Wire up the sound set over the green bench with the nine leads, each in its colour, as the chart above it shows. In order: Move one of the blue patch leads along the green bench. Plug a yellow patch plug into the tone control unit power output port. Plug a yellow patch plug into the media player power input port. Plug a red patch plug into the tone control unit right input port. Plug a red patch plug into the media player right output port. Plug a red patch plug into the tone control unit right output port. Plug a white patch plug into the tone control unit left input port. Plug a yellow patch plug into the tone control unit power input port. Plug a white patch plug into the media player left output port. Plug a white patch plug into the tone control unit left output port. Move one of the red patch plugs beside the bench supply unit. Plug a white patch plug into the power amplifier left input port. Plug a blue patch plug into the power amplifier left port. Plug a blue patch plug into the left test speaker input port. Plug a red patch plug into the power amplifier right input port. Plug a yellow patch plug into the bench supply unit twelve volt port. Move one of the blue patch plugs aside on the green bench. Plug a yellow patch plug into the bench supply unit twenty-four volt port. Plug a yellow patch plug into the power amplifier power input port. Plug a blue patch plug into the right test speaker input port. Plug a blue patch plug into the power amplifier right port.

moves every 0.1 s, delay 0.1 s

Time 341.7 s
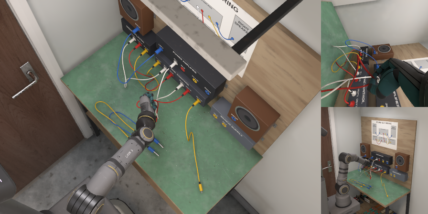C568 R492842399546573551463463585000t515531590i516543591m506538552e445783293

hold
R504500504
R507500509
R511500515
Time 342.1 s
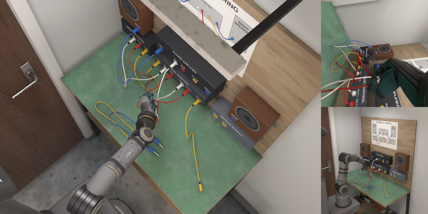C568 R492842399546573551463463585000t515531590i516543591m506538552e445783293

R513499519
R514494520
R514490519
R511486514
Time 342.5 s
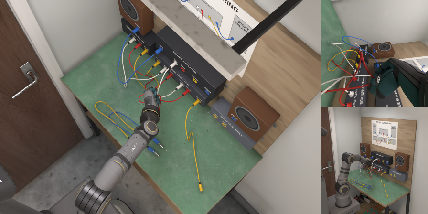C568 R496841405546573551463463585000t515531590i516543591m506538552e451785297

R508486509
R505490504
hold
hold
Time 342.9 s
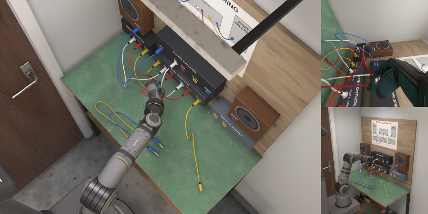C568 R499837409546573551463463585000t515531590i516543591m506538552e453786299

R501499499
hold
hold
hold
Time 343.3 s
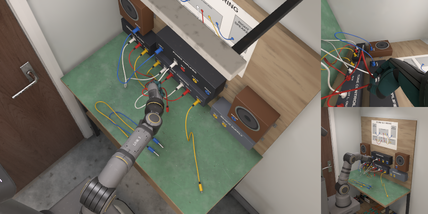C568 R500837409546573551463463585000t515531590i516543591m506538552e453786299

hold
hold
hold
hold
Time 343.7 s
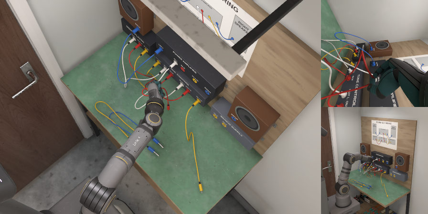C568 R500837409546573551463463585000t515531590i516543591m506538552e453786299

hold
hold
hold
hold
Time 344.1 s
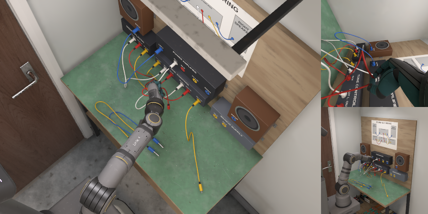C568 R500837409546573551463463585000t515531590i516543591m506538552e453786299

hold
hold
hold
hold
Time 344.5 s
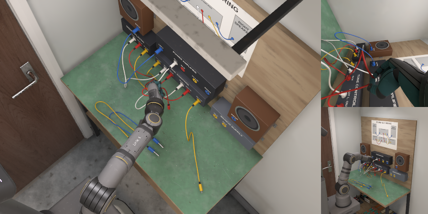C568 R500837409546573551463463585000t515531590i516543591m506538552e453786299

hold
hold
R500500497501502499500
R500502494502505498500
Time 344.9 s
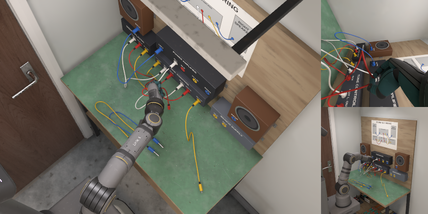C568 R500837409546573551463463585000t515531590i516543591m506538552e453786299

R500503490504509498500
R500505487504512497500
R500506485505515496500
R500506483505517496500
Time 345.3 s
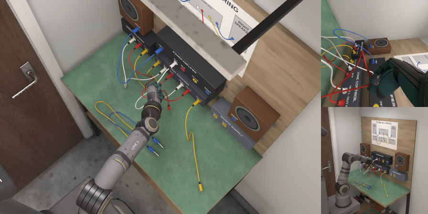C568 R500837407552569550470460587000t515531590i516543591m506538552e450784297

R501507481506519495500
R502506480505521494500
R503507478505522493500
R503508478504522493500
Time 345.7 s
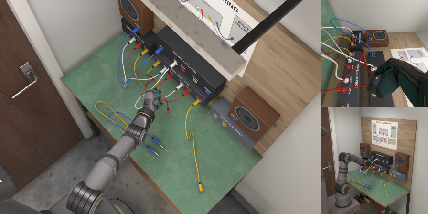C568 R500839401563564544484456588000t515531590i516542591m506538552e444783295

R503508478504522493500
R503508478503522493500t502514492
R504509478503522492500
R505508477502522492500
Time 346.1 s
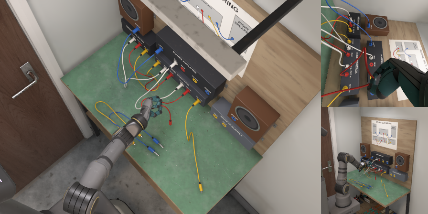C568 R501842392579555526505451587000t515532590i516542591m506538552e441783295

R507508476501522493500
R508508475500522495500
R510508474498522497500
R512508472496522500500
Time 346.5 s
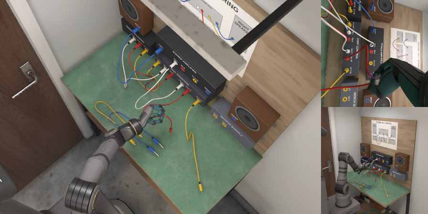C568 R503845383588547505523448582000t515532590i516542591m506538552e442784299

R515507471496522501500
R518507469496522502500
R520507467496522502500
R520507466496522503500
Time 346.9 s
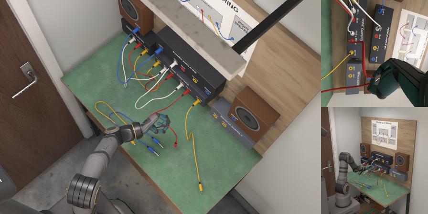C568 R508847372586547480545451575000t515532590i516542591m506538552e443785302

R520507466496522503500
R521507466497522504500
R521507466497522504500
R521508467497522504500
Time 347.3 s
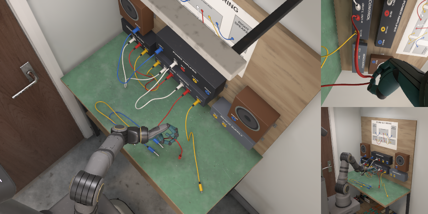C568 R514850360575549456565457563000t515532590i516542591m506538552e445786305

R518509472497521504500
R516511478498520505500
R509516490499517508500
R503522502501513510500
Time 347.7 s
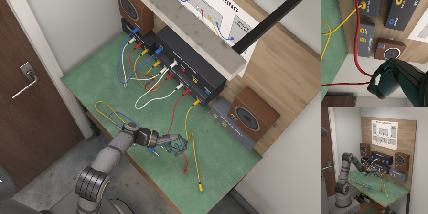C568 R520853349559550436581462545000t515532590i516542591m506538552e448788308

R498526512503510512500e508514521
R496527516504509512500
R495526518504508511500
R495526517504508511500
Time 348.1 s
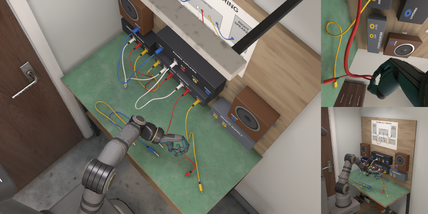C568 R520862351541558430591473531000t515532590i516542591m506538552e452793315

R496527516504506510500
R496528515504504510500
R496529514505502509500
R497529513505501508500
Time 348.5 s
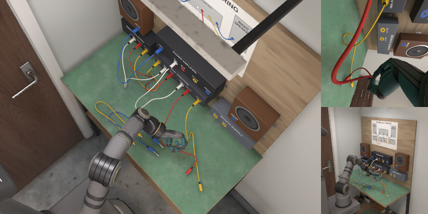C568 R518872357528566430596484523000t515532590i516542591m506538552e455798322

R498530512505500508500
R498530511504500508500
R498530511504500508500
R498529510504500507500
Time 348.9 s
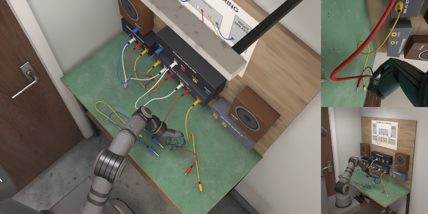C568 R516883362520572433597492521000t515532590i516542591m506538552e459803326

R499525509504500506500
R499519507504500505500
R499511504
hold
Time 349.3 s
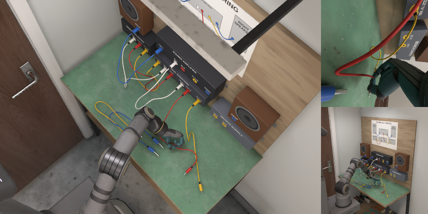C568 R515892365514576436598499521000t515532590i516542591m506538552e461808328

R500501500
hold
hold
R495497500
R488494501
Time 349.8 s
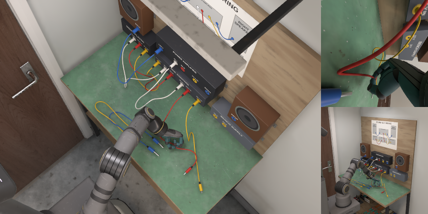C568 R515894366514577437598500521000t515532590i516542591m506538552e462808329

R480492501500499500500
R475493500500497500500
R474495499500492500500
R476497499500488501500
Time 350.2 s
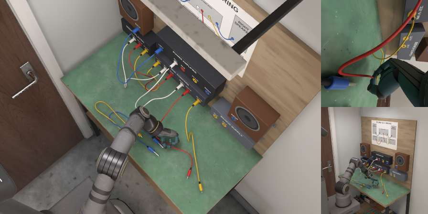C568 R510892366514577437598500522000t515532590i516542591m506538552e459806328

R478498498500485501500
R480499497500485500500
R481500497500486500500
R484501497500488500500
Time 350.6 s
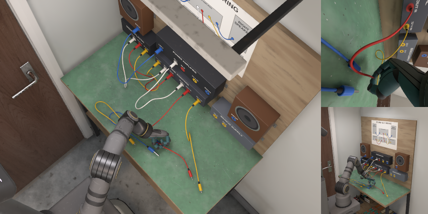C568 R501891366524577441593500538000t515532590i516542591m506538552e455800324

R488500498500491501500
R492500498500494501500
R496500499500497500500
hold
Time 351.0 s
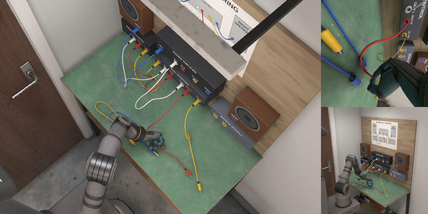C568 R496891365531577444587500549000t515532590i516542591m506538552e452797322

R500500500
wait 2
R501499499t501511494i502490493m500500501
R501498499t500500499i500504499m500498503
Rt498486502i497519501m500499506
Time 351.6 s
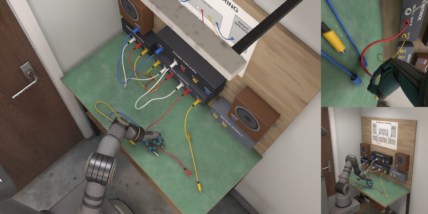C568 R496891365532577445587500550000t515532590i516542591m506538553e452797322

Rt498481501i497524500m500499508
Rt498481501i497522500m499500507
Rt499488500i499511499
Rt500495499
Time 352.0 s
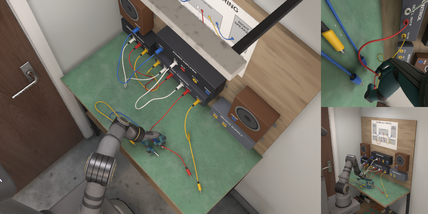C568 R496891365532577445587500550022t513516591i513564591m506536560e452797321

Rm500500501
hold
hold
R501497500t501495504i500505505
R501495500t500497502i500503502
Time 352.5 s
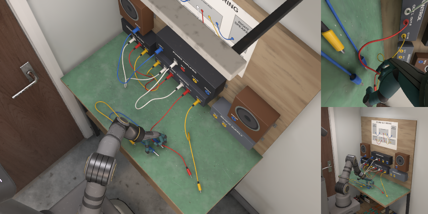C568 R496891365532577445587500550029t513511590i513568591m505537563e452797321

R501494500t500493506i500507507
R500495499i499502502
Rt500494507i500507508
R500498499t500493508i500504507
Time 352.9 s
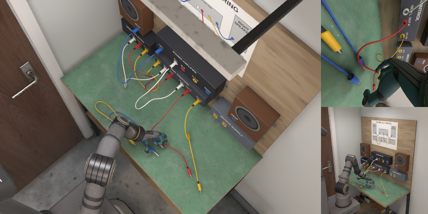C568 R496889365532577445587500550039t513505596i513575597m505537563e452796321

Rt500495506
R501499500i500502502
Ri500501501
hold
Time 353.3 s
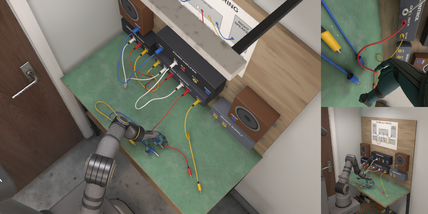C568 R496889365532577445587500550047t513498603i513579604m505537563e452796320

hold
hold
hold
R500492502
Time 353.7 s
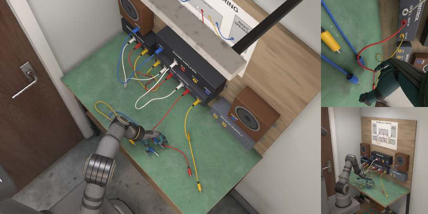C568 R496889365532577445587500550048t513498604i513580604m505537563e452796320

R500484504
R500477504
R501475502
R502479500
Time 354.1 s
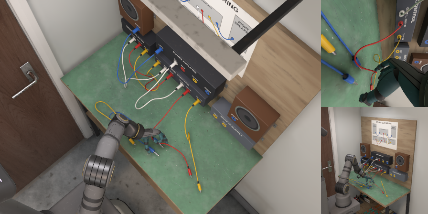C568 R496884366532577445587500550048t513498604i513580605m505537563e451794319

R502484500
R501490500
R501494500
hold
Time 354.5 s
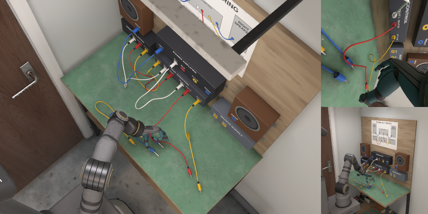C568 R496878366532577445587500550048t513498604i513580605m505537563e450792316

hold
R501499500
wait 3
R508501494t500501499i500498497
R517502489500502499500t500506494i500492490
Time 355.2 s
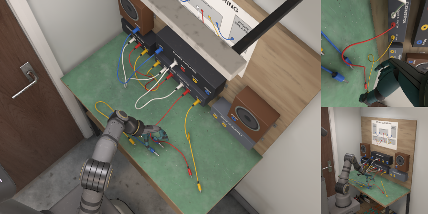C568 R496877366532577445587500550048t513498604i513580605m505537563e450792315

R528504482499504498500t500512487i500489487
R536505477499506498500t500511488i501490490
R545506472499506497500t500510492i501490495
R551507467499507497500t500508497i501490499
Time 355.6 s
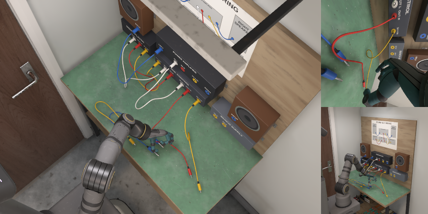C568 R504879361531576443588499547031t514509593i513569593m505537563e452792315

R552507466499507497500t501512499i501489500
R549508468499507497500t501511500i500495500
R538515475499506497500i501495500
R527521483t499497500i500497499m500500499
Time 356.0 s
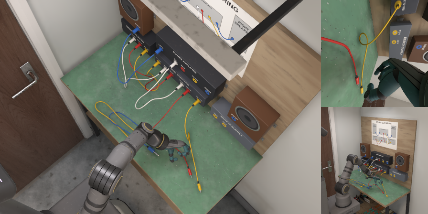C568 R521881350529574439592496539014t514520591i514557592m505537563e457794314

R514523491500502499500t499493500i500498500m501500500
R506519496t500499500i500499500m501500500e504509510
R501512499m500500501
R500507500m499500500
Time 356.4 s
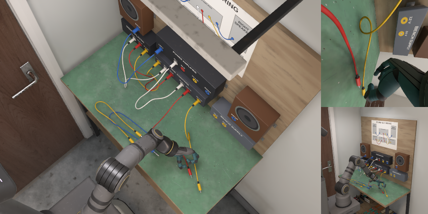C568 R528888346528573438593495535015t513518591i514555592m506536562e462798317

Rt500502499i500498499
Rt501505498i501494498m500500498
Rt501501500i500500501m501500500
Rt500502500i500499500m501500500
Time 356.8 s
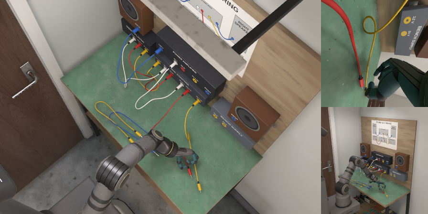C568 R528890346528573438593495535009t514523590i515553591m505536562e462799318

Rt500500501i499503501m500500501
hold
R501500500i500502500
R501501500
R501507500
R500513500
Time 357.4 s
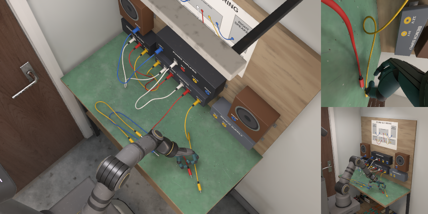C568 R528891346528573438593495535009t514525591i515555591m505536562e462799318

R500516499
R500515499
R501512499
R501510499
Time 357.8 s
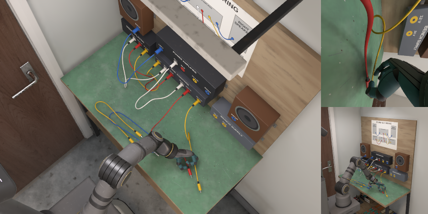C568 R528895346528573438593495535009t514525591i515555591m505536562e463801321

R500509498
R500508498
hold
hold
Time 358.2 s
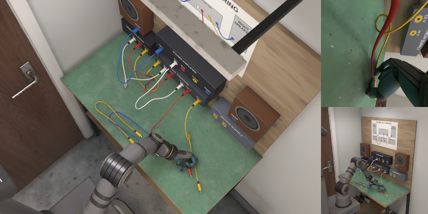C568 R528899345528573438593495535009t514525590i515555591m505536562e464803322

Rt501499500
Rt501505500i500495500
hold
Rt501504500
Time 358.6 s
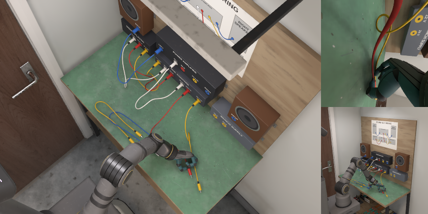C568 R528899345528573438593495535006t514526590i515553591m505536562e464803322

Ri501495500
Ri501495500
hold
Rt500502500i500495500
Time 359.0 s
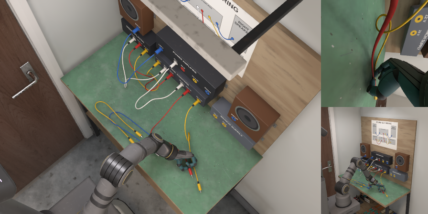C568 R528899345528573438593494535001t514529590i516548592m505536562e464803322

Rt501503499i501496498
Rt502510495i502490494m500500498
Rt503517490i504484488m500500497
R500499500t502517490i503484489
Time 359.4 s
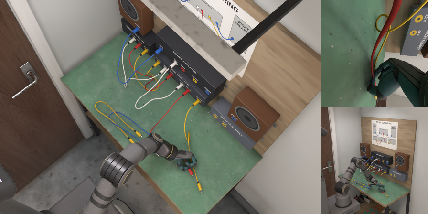C568 R529899345528573438593494535000t515530590i516546591m505536561e464803322

R499495501m500500497
R499489503m500500497
R499483504t502514492i503486491
R499479506t502510495i502490494m500500497
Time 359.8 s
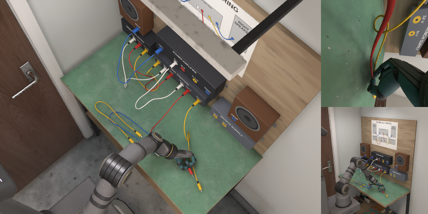C568 R528898346528573438593495535000t514530590i516546592m505536558e463802322

R499478506t502509496i502491495
R499481505m500500497
hold
R500495501
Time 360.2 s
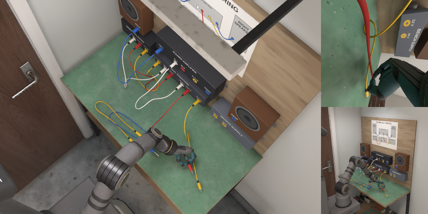C568 R528890348528573438593495535000t514530591i516546592m505536555e462799319

hold
Rm500501499
hold
R500498502500499499500
R499494507500496497500
